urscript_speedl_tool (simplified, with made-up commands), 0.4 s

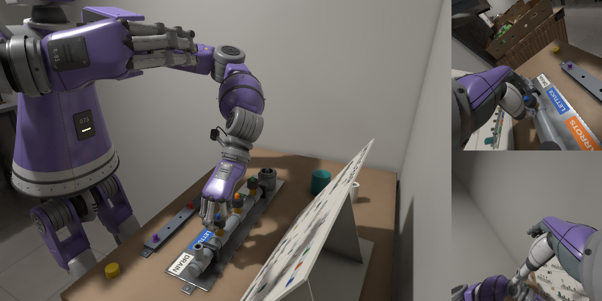R -101 40 425, 51 24 83, 85 -30 -43, 96, tips 15 -12 123, 21 106 124, 4 106 125, -13 107 122. L -34 416 535, 0 100 1, 51 -1 86, 42, tips 15 -18 125, 24 -75 125, 6 -75 125, -10 -40 65. Base. Camera 1356, -2 42 91, 100 4 0

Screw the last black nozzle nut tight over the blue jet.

right: speedl(in_tool([0.000, 0.000, 0.000, 0.00, 0.00, 0.00]), a=5)
right: rq_move(0)
right: set_thumb([0.000, 0.000, 0.000])
right: set_index([0.000, 0.000, 0.000])
right: set_middle([0.000, 0.000, 0.000])
right: set_ring([0.000, 0.000, 0.000])
left: speedl(in_tool([0.004, -0.003, 0.000, 0.00, 0.01, -1.20]), a=5)
left: rq_move(143)
left: set_thumb([0.000, 0.000, 0.000])
left: set_index([0.000, 0.000, 0.000])
left: set_middle([0.000, 0.000, 0.000])
left: set_ring([0.000, 0.000, 0.000])
set_base([0.000, 0.000, 0.000])
